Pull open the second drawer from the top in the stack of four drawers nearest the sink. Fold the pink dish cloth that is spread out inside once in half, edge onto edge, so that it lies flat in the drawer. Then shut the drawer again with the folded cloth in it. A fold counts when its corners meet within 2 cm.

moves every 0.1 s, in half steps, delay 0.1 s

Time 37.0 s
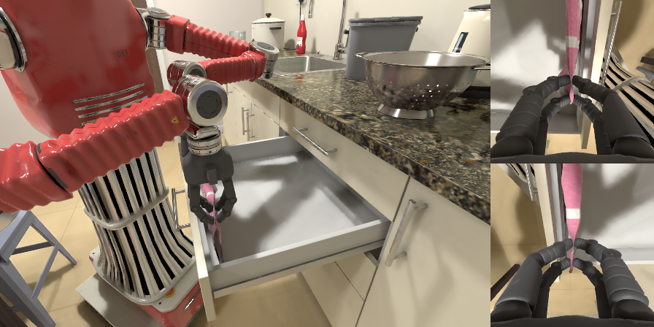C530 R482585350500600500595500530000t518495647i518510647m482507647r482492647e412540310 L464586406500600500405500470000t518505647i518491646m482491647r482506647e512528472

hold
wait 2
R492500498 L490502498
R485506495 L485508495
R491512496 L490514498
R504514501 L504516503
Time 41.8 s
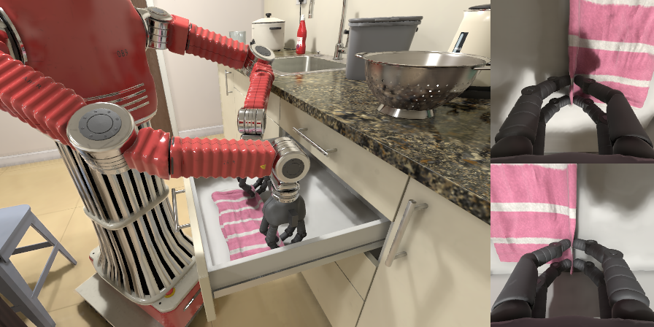C530 R519618358500600500596500530006t518488645i518510645m482510645r482490645e440541348 L503618414499600500404500470006t519512645i518490644m482489645r482510645e509532491

R505472505t500497500i500505500m500505500r500495500 L505472503t500503500i500495501m500496501r500505501
R502464502t500501500i500501500r500499500 L503466505t500499500
R490448498500500498500i500499500m500499500r500501500e487492454 L494456511500498500500i500501500r500499500
R477436493501500494500e476496428 L485452522500494500500r500499500
R460442488502498492500 L478470530500488500500
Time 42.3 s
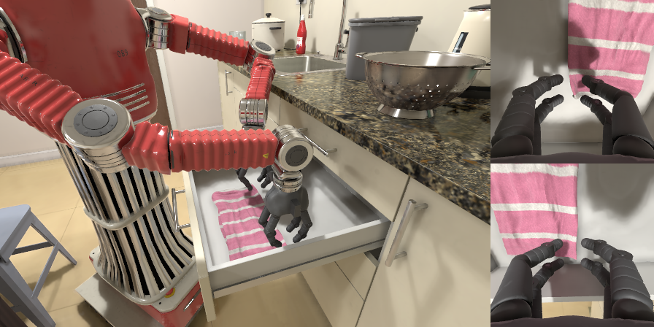C530 R520610358500600500596500529027t518479646i518522646m482522647r482478647e440538344 L503611415499600500405500470027t518521646i518478647m482478647r482522647e510528494

R448452485504498489500 L472490539500484500500
R440460484505500487500 L468502545500482500500
R433456480505500487500 L465504550500478500500
R426454481507498485500 L462506556500476500500
R418458479508498481500 L457504561500474500500
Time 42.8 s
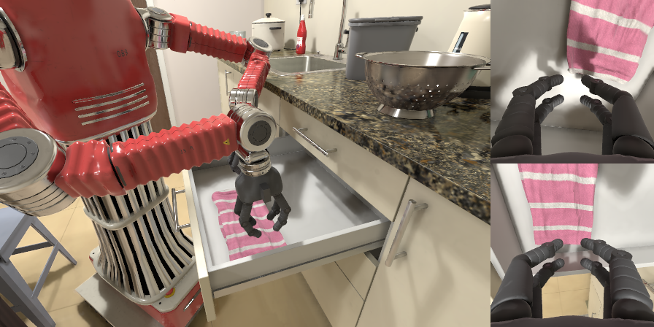C530 R506597354512599502595488529026t518479646i518521646m482521647r482479647e423542321 L496608426500600500411500455026t518521646i518479647m482479647r482521647e508527505

R411462476508498479500 L454502564500472500500
R411468478508500479500 L453502562500472500500
R417476479508500479500 L455502558502474500500
R436482485505498485500 L466500546502482500500
R455486489504498491500 L475498532500486500500
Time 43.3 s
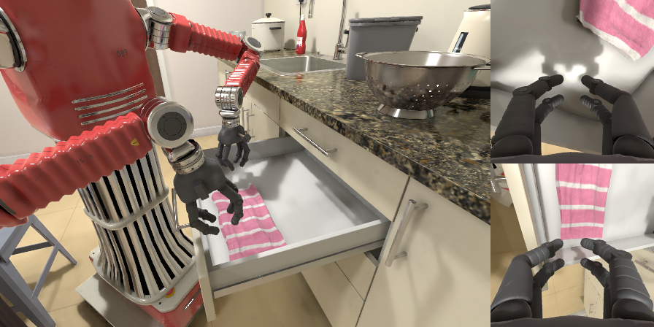C530 R484588348531595509590468528026t518479646i518521646m482521647r482479647e395545303 L485609443500600500425500434026t518521646i518479647m482479647r482521647e501527520

R480492496503500495500 L489498516
R494496499
hold
hold
L498498500
hold
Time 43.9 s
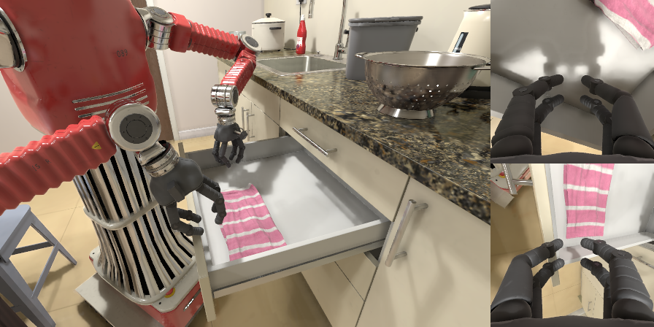C530 R478586346536593511588462528026t518479646i518521646m482521647r482479647e387545300 L481609447500600500429500430026t518521646i518479647m482479647r482521647e499526524

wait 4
R500498500
hold
hold
R479496502501500496500 L497500495500506500500
R458494504502500490500 L492502488500514500500e510502482
R438500506505500485500 L488504481500522500500
R425510507508500481500 L486506477500526500500
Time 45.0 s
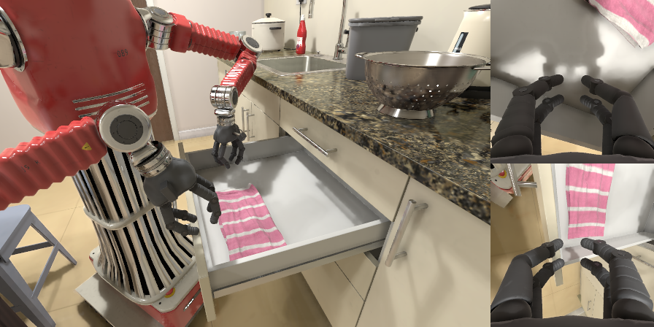C530 R474586347539591512587459528026t518479646i518521646m482521647r482479647e382545299 L481610446500600500425500433026t518521646i518479647m482479647r482521647e500526522

R428524512508500479500 L485508474500528500500
R438538516507500477500 L485508472500532500500
R455554521507500477500 L485508474500532500500
R470564527508500479500 L485508474500530500500
R490560529506500483500 L486506479500524500500
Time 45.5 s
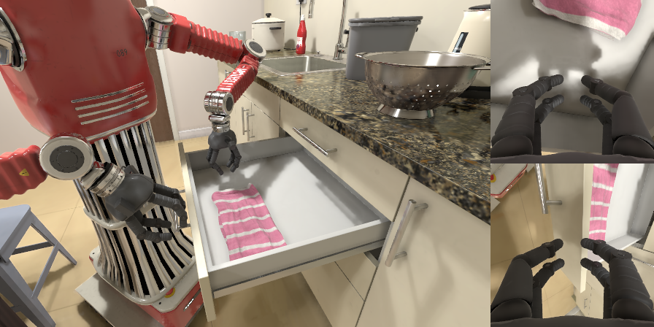C530 R458594350556581517577441524026t518479646i518521646m482521647r482479647e354546298 L477613439499600500410500457026t518521646i518479647m482479647r482521647e503530513

R505546524502500488500 L491504486500518500500
R511524517501500494500 L495502493
R513508509
R511498504
R509496504e513500497
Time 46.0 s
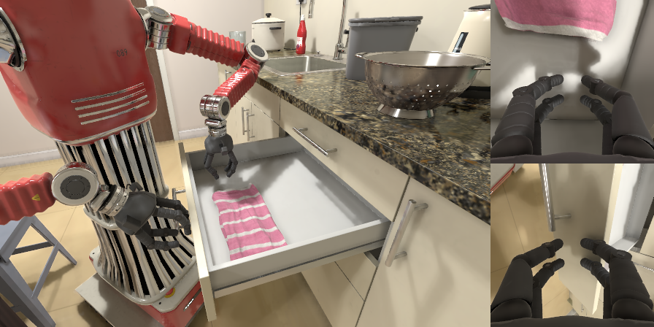C530 R458605356564575519571433523025t518479646i518521646m482521647r482479647e351553303 L475614435499600500405500469026t518521646i518479647m482479647r482521647e504533508

hold
R502498500
R500498500
hold
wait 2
L514494493
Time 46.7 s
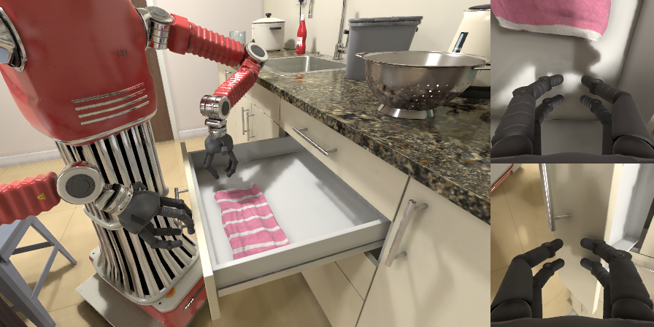C530 R460605356564575519571433523026t518479646i518521646m482521647r482479647e353553302 L475614435499600500405500469026t518521646i518479647m482479647r482521647e504533509

L530488484500502498500
L544484476501502496500
L555484470501500496500
L560484467501500496500e516484473
L560486465501500494500
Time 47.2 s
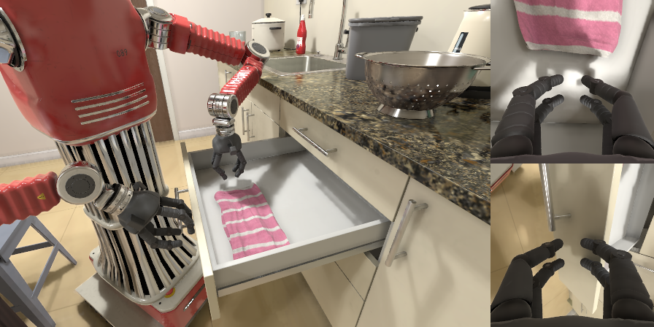C530 R460605356564575519571434523026t518479646i518521646m482521647r482479647e353553302 L484612430501600501405502470026t518521646i518479647m482479647r482521647e506530505

L558488465501500494500
L556490466501500494500
L556492466502500492500
L555496468502500492500
L548506477
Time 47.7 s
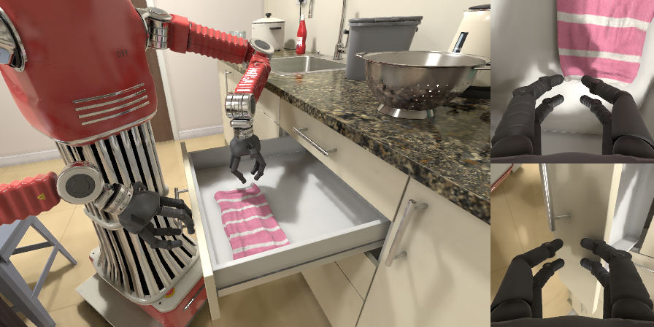C530 R460605356564575519571434523026t518479646i518521646m482521647r482479647e353553302 L500609421507600502405507470026t518521646i518479647m482479647r482521647e510528497

L536514485501500496500
L522520492
L513526498
L509524506
L509518506
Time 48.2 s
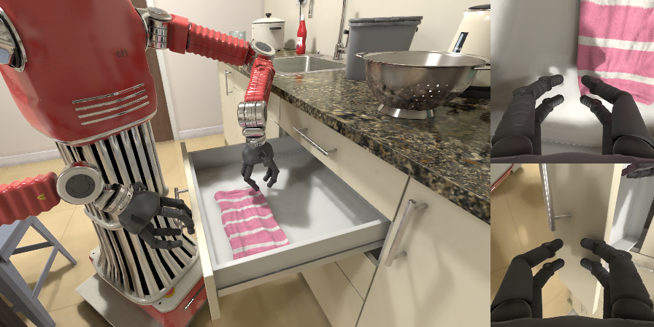C530 R460605356564575519571434523026t518479646i518521646m482521647r482479647e353553302 L509614417509599503405510470026t518521646i518479647m482479647r482521647e510530493

L511514504
L509510504
L507490506
L503468505
L493452507500500502500
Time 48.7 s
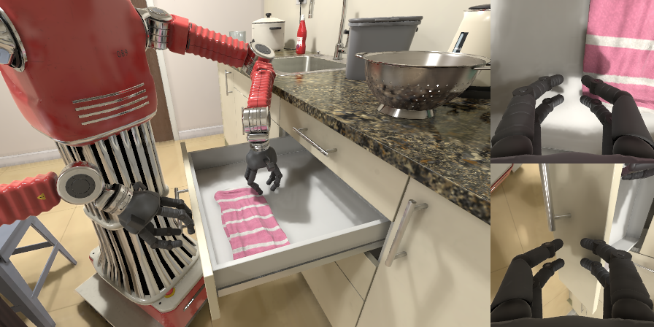C530 R460605356564575519571434523026t518479646i518521646m482521647r482479647e353553302 L512617418510599503405510470026t518521646i518479647m482479647r482521647e510530493

L482444511
L482448511500500502500
L484462509
L491480504
L498492502
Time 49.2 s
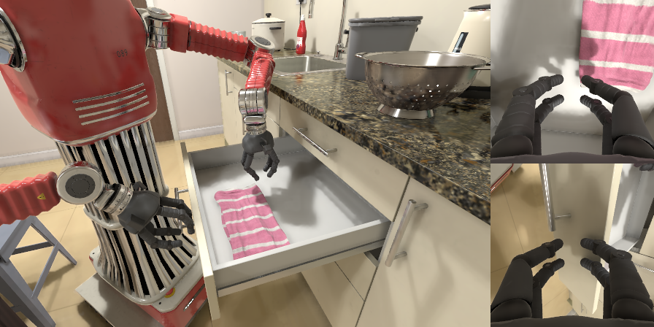C530 R460605356564575519571434523026t518479646i518521646m482521647r482479647e353553302 L509605420508600503405509470026t518521646i518479647m482479647r482521647e510525498

hold
hold
L495488513e500488510
L492476531500500502500
L490464547
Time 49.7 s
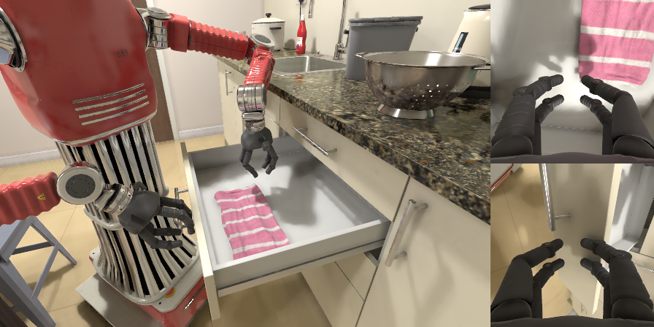C530 R460605356564575519571434522026t518479646i518521646m482521647r482479647e353553302 L508603422508600503405509470026t518521646i518479647m482479647r482521647e510524499

L488456561500500502500
L486450569500500502500
L485446573499500504500
L488446571
L487452565
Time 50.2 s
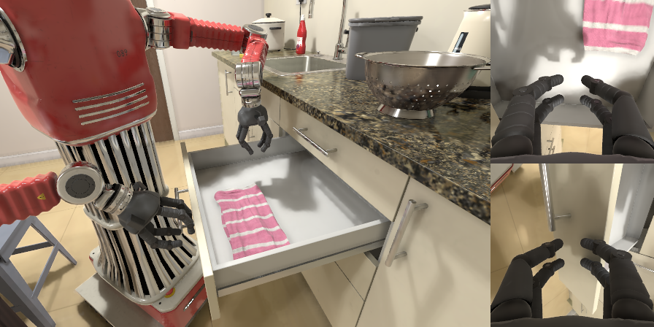C530 R460605356564575519571433523026t518479646i518521646m482521647r482479647e353553302 L505590440506600502405506470026t518521646i518479647m482479647r482521647e505516517

L490464551500500502500
L493476533
L497486516
hold
hold
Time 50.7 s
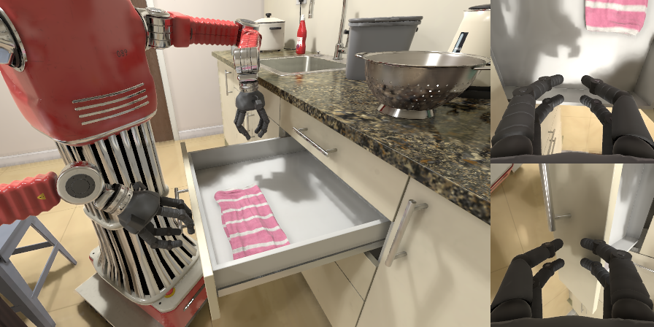C530 R460605356564575519571434523026t518479646i518521646m482521647r482479647e353553302 L503584449505600501405505470026t518521646i518479647m482479647r482521647e498511530

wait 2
R513498505500500498500
R529498510501500496500 L500498502
R546498515503500496500
R559498520503500495500
R572498525502500492500i500502501
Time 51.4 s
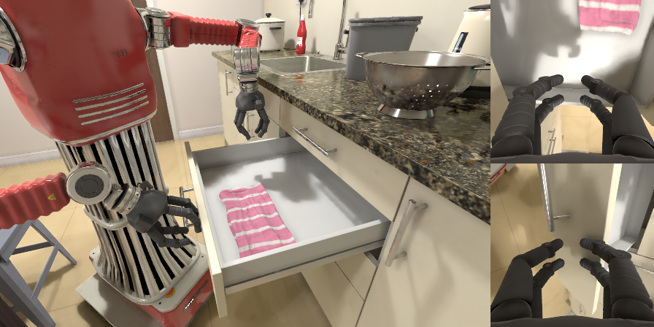C530 R465605358565573520570432522024t518479646i518519646m482520646r482479647e357556304 L503584450505600502405505470026t518521646i518479647m482479647r482521647e498511530

R580498527502500492500m500502500
R584496529502500492500i500503501
R584496529502500492500
R584498529502500492500
R582498527504500493500
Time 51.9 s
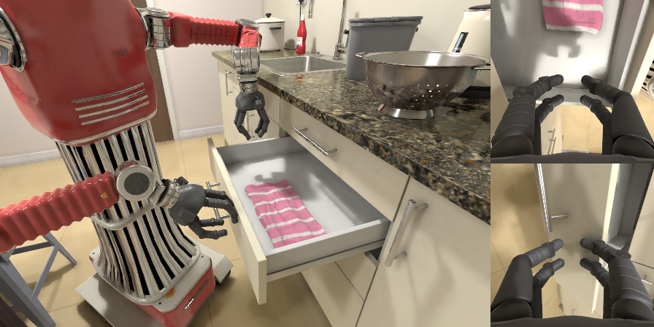C530 R488605365570568522565426520025t518479646i518520647m482521646r482479647e375565312 L503584450505600502405505470026t518521646i518479647m482479647r482521647e498511530

R582498527504500493500i500501500
R580498527502500492500m500500501
R580498529502500492500
R580496529502500492500
R574498525502500492500m500501500e560496535
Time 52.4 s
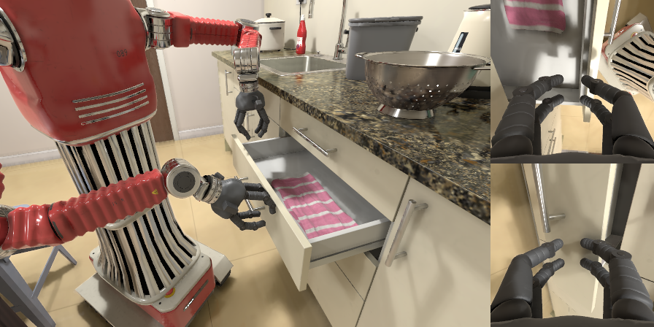C530 R511605372575562524559422519025t518479646i518520646m482520647r482479647e393568322 L503584450505600502405505470026t518521646i518479647m482479647r482521647e498511530

R573496523502500492500
R569496522502502492500
R565498523503502495500i500501500
R561498521503500495500
R557498520501500494500
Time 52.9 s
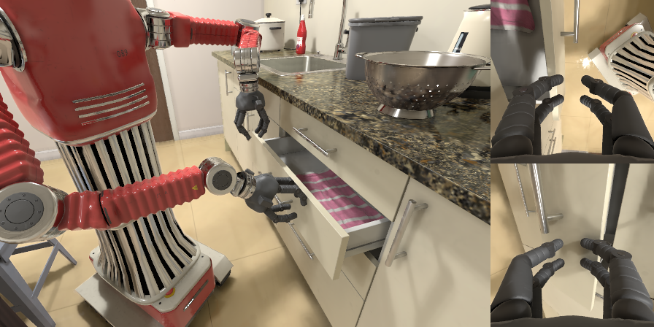C530 R531605379579557524554418517025t518479646i518521646m482521647r482479647e409566333 L503584450505600502405505470026t518521646i518479647m482479647r482521647e498511530

R553496519501500494500
R549496518501500494500
R548496516
R544498515500500498500
R538496512
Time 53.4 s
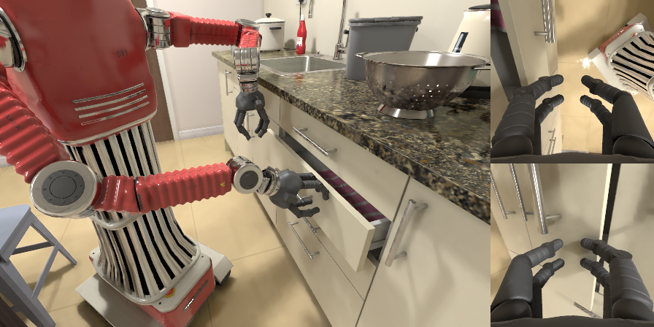C530 R546605384581552525550415516026t518479646i518521646m482521646r482479647e421562342 L503584450505600502405505470026t518521646i518479647m482479647r482521647e498511530

R534496511
R532498513
R528498512
R525498509
R521496506
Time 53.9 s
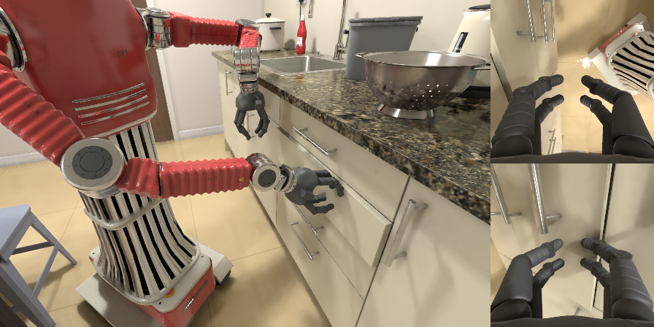C530 R556605387582552526549415516026t518479646i518521646m482521647r482479647e431556350 L503584450505600502405505470026t518521646i518479647m482479647r482521647e498511530

R515496507
R513496505
Ri500501501
R505500503i500503502
Ri500505502m500505502
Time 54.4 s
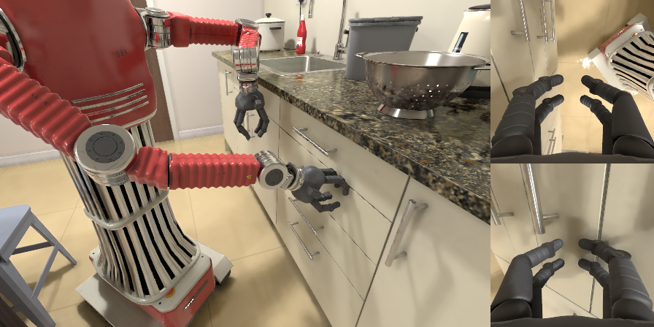C530 R560604388582552526549414516022t518479646i518517645m482517645r482479647e435552354 L503584450505600502405505470026t518521646i518479647m482479647r482521647e498511530

Ri500506503m500506503 L500498500
Ri500507503m500507503
Ri500508503m500508503
Ri500509503m500509503
Ri500510503m500510503
L502498500
Ri500511504m500511504 L504500501
Ri500511504m500511504
Ri500512504m500512504
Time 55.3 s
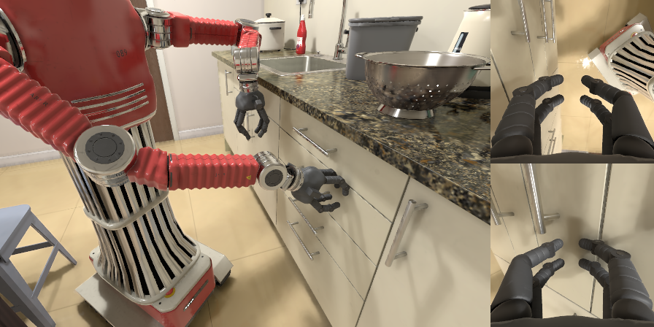C530 R559605388582551526549414516023t518479646i518518645m482518646r482479647e434552354 L503584450505600502405505470026t518521646i518479647m482479647r482521647e498511530

hold
Ri500512503m500512503
R500496502t500497500i500516503m500516503r500497500 Lt500504500i500496500m500496500r500504500
R484492497t500493500i500521502m500521502r500493500 Lt500507500i500493500m500493500r500507500
R463482490500500502500t500490500i500525501m500525501r500490500 Lt500510500i500490500m500490500r500510500
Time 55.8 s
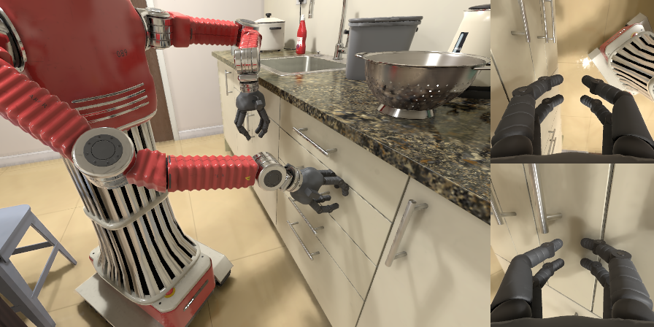C530 R558605387582552526549415516030t518477646i518523647m482523647r482477647e434553353 L503584450505600502405505470030t518523646i518477647m482477647r482523647e498511530

R438476481t500491500i500522499m500522499r500491500 Lt500509500i500491500m500491500r500509500
R422478474499500504500i500503498m500503498e435536430
R420478473i500492499m500492499e434528433
R433480480500500502500i500489499m500489499e445520450
R450486486500500502500m500492500e460514465
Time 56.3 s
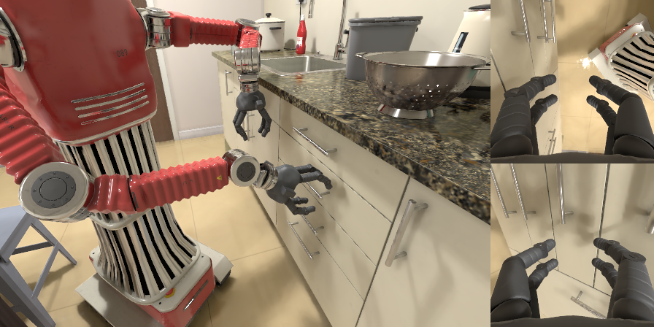C530 R541600382580554525551416516055t518467646i518539647m482539647r482468647e419561338 L503584450505600502405505470050t518533646i518467647m482467647r482533647e498511530

R471490490i500496500
R489494496i500498500m500498500
R496496501
hold
hold
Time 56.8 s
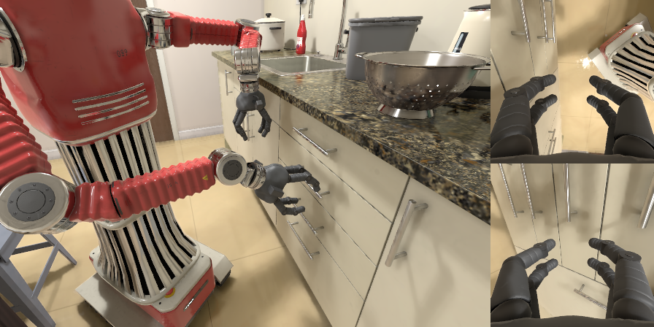C530 R535598380580554525552416516050t518467646i518533647m482533647r482467647e413563333 L503584450505600502405505470050t518533646i518467647m482467647r482533647e498511530

hold
hold
L498496502
hold
L498496500
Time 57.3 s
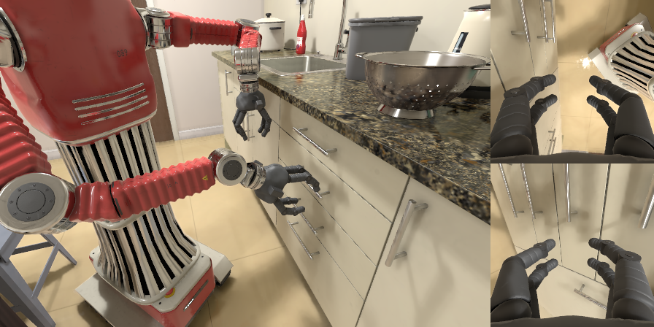C530 R535599380580554525552416516050t518467646i518533647m482533647r482467647e413563333 L503584450505600502405505470050t518533646i518467647m482467647r482533647e498511530

hold
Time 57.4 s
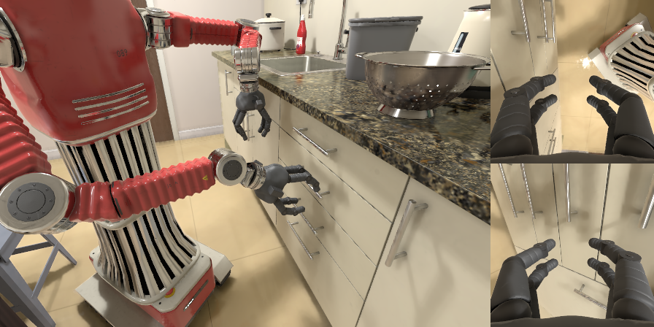C530 R535599380580554525552416516050t518467646i518533647m482533647r482467647e413563333 L503584450505600502405505470050t518533646i518467647m482467647r482533647e498511530

L498498500
done
